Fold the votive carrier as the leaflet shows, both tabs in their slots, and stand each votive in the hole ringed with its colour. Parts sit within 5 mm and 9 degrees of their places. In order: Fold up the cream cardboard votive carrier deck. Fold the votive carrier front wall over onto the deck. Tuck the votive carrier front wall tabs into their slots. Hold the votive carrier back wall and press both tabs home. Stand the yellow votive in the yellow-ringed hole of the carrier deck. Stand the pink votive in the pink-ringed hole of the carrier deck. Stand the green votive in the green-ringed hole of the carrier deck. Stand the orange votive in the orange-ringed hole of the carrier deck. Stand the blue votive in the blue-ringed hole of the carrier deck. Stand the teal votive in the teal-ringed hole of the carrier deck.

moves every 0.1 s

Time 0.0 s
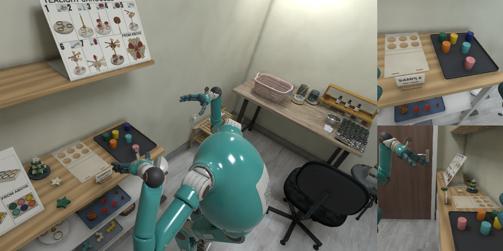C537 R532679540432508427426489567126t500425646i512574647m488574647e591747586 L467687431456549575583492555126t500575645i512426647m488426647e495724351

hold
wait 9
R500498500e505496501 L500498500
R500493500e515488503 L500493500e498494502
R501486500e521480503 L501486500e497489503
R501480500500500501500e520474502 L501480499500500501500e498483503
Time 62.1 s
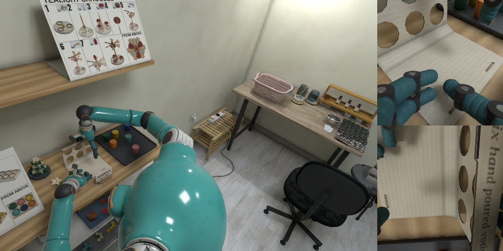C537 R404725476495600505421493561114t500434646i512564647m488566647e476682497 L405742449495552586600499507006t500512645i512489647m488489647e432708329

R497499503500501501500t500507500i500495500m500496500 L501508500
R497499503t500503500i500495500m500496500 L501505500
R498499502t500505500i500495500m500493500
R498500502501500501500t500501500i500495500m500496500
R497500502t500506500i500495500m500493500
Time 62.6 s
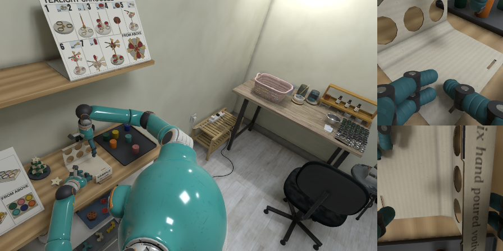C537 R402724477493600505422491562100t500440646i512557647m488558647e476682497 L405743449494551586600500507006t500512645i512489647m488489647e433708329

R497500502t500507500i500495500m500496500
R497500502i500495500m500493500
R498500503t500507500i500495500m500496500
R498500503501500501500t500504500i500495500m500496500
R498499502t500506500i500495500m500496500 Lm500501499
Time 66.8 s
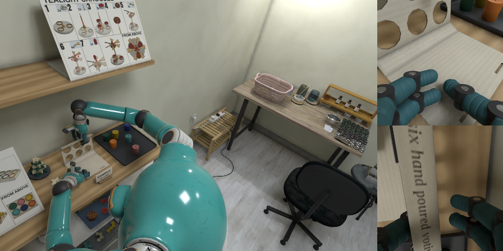C537 R391723487489599510422485561018t500483645i512519646m488517647e470680495 L400744455495551586600499506003t500512645i512489647m488494645e432705336

R490500512t500505500i500495500m500495500 L489505510m500490504
R491500511t500505500i500495500m500495500 L490505509m500489504
R492501509t500504500i500495500m500495500 L492505507m500488505
R492500507t500505500i500495500m500495500 L495505505m500487505
R494500505t500505500i500495500m500495500 L496506502m500487505
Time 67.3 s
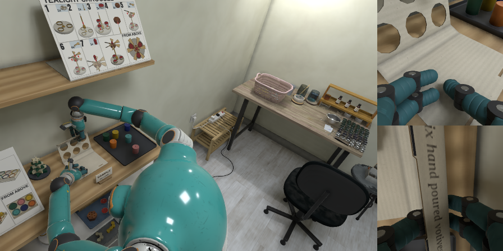C537 R386723492489599510422485561004t500490646i512512647m488510647e467678493 L396743459495551586600499506005t500512645i512489647m488492646e433701343

R497500503t500505500i500495500m500494500 L497507501m500487504
Rt500501500i500495500m500497500 L498508500
R499501501i500495500m500499499 L498509499m500488504
R499501501t500504498i500498499m500496498 Lm500488504
Rt500510496i500496498m500492497
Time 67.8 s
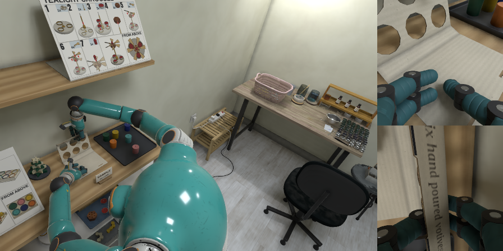C537 R386723492489599510422485561000t500492646i512508647m488507647e466678492 L396743459495550586600500506005t500512645i512489647m488490646e433701344

Rt500514494i500493496m500489496
Rt500514493i500491495m500489495
Rm500489495
Rm500489495 Lm500487504
R498500502t500512494 Lm500487505
R497499502i500490496
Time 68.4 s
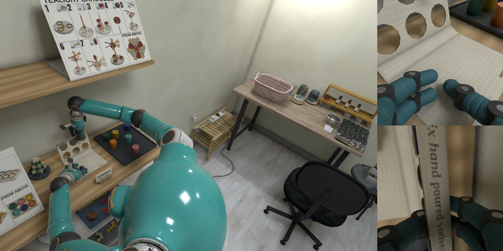C537 R386723492489599510422486561000t500493645i512508646m488507647e466678492 L396743459495550586600500506005t500512645i512489647m488490646e433701344

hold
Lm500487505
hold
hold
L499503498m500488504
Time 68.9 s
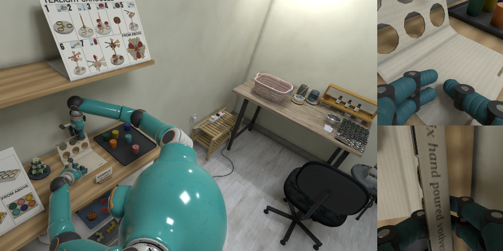C537 R386723492489599510422485561000t500493645i512508646m488507647e466678492 L396743459495550586600500506006t500512645i512489647m488488647e433701344

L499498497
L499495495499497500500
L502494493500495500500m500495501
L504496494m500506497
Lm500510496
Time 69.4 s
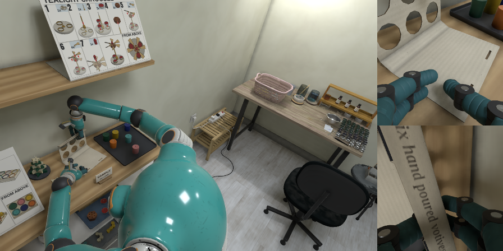C537 R385723493489599510422485561000t500495644i512507646m488505646e466678492 L397741457491551585599500511010t500512645i512489647m488481649e431702339

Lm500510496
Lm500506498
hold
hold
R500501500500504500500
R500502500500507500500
